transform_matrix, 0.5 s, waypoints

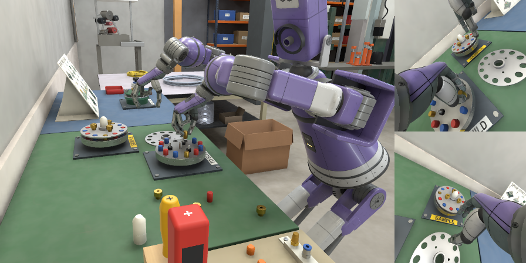R 556 -278 152, 0 0 -100, 96 -29 0, 57, tips 15 11 125, 24 83 126, 6 83 126, -10 40 66. L 451 -131 86, 0 0 -100, -99 17 0, 8, tips 14 -33 124, 23 -54 125, 6 -58 125, -10 -42 56. Base. Camera 702 799 436, -28 -90 -34, -96 29 2
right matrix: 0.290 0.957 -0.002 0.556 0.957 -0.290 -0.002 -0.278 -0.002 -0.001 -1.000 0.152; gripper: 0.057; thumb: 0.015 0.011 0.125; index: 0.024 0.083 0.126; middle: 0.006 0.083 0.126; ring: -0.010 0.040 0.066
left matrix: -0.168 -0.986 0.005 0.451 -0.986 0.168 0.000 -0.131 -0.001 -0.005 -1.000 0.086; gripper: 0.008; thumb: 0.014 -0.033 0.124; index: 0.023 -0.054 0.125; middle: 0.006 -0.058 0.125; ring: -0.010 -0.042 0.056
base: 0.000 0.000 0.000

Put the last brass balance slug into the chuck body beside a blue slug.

right matrix: 0.290 0.957 -0.002 0.556 0.957 -0.290 -0.002 -0.278 -0.003 -0.001 -1.000 0.152; thumb: 0.015 0.010 0.125; index: 0.024 0.082 0.126
left matrix: -0.168 -0.986 0.005 0.452 -0.986 0.168 0.000 -0.133 -0.001 -0.005 -1.000 0.071; gripper: 0.000; thumb: 0.016 -0.041 0.121; index: 0.023 -0.050 0.123; middle: 0.006 -0.053 0.123; ring: -0.010 -0.042 0.055
